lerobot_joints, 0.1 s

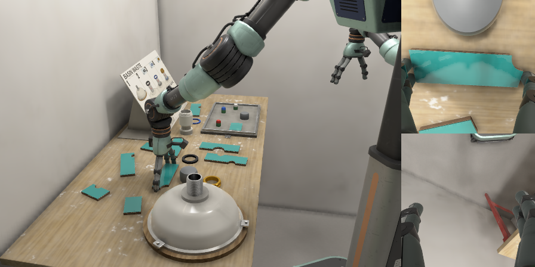R joints 6 0 109 0 -115 -90, 432 -236 203, 0 0 -100, 0 100 0, 126, tips 0 -75 146, 12 74 147, -12 74 147. L joints -16 47 64 56 -57 -52, 267 590 11, 0 0 -100, -87 50 0, 126, tips 0 83 141, 12 -82 142, -12 -82 142. Torso joints 881. Base. Camera -733 788 643, 86 -28 -43, -32 -95 -1
{"right_j1.pos": 5.7, "right_j2.pos": -0.1, "right_j3.pos": 108.9, "right_j4.pos": -0.2, "right_j5.pos": -114.6, "right_j6.pos": -90.1, "right_grip.pos": 100, "right_thumb_x.pos": 0.0, "right_thumb_y.pos": -74.9, "right_thumb_z.pos": 145.6, "right_index_x.pos": 11.5, "right_index_y.pos": 73.6, "right_index_z.pos": 146.7, "right_middle_x.pos": -11.5, "right_middle_y.pos": 73.6, "right_middle_z.pos": 146.7, "left_j1.pos": -16.4, "left_j2.pos": 46.6, "left_j3.pos": 64.5, "left_j4.pos": 56.0, "left_j5.pos": -57.1, "left_j6.pos": -51.6, "left_grip.pos": 100, "left_thumb_x.pos": 0.0, "left_thumb_y.pos": 82.8, "left_thumb_z.pos": 140.9, "left_index_x.pos": 11.5, "left_index_y.pos": -82.0, "left_index_z.pos": 141.7, "left_middle_x.pos": -11.5, "left_middle_y.pos": -81.8, "left_middle_z.pos": 141.9, "t1.pos": 880.9, "forward.pos": 0.0, "left.pos": 0.0, "turn_left.pos": 0.0}

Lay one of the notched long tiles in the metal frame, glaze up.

{"right_j1.pos": 5.7, "right_j2.pos": -0.1, "right_j3.pos": 108.8, "right_j4.pos": -0.2, "right_j5.pos": -114.6, "right_j6.pos": -90.1, "right_grip.pos": 100, "right_thumb_x.pos": 0.0, "right_thumb_y.pos": -74.9, "right_thumb_z.pos": 145.6, "right_index_x.pos": 11.5, "right_index_y.pos": 73.6, "right_index_z.pos": 146.8, "right_middle_x.pos": -11.5, "right_middle_y.pos": 73.6, "right_middle_z.pos": 146.8, "left_j1.pos": -16.4, "left_j2.pos": 46.5, "left_j3.pos": 64.4, "left_j4.pos": 56.0, "left_j5.pos": -57.1, "left_j6.pos": -51.7, "left_grip.pos": 100, "left_thumb_x.pos": 0.0, "left_thumb_y.pos": 75.9, "left_thumb_z.pos": 144.4, "left_index_x.pos": 11.5, "left_index_y.pos": -77.2, "left_index_z.pos": 143.8, "left_middle_x.pos": -11.5, "left_middle_y.pos": -76.5, "left_middle_z.pos": 144.4, "t1.pos": 880.8, "forward.pos": -0.1, "left.pos": -0.2, "turn_left.pos": 0.0}
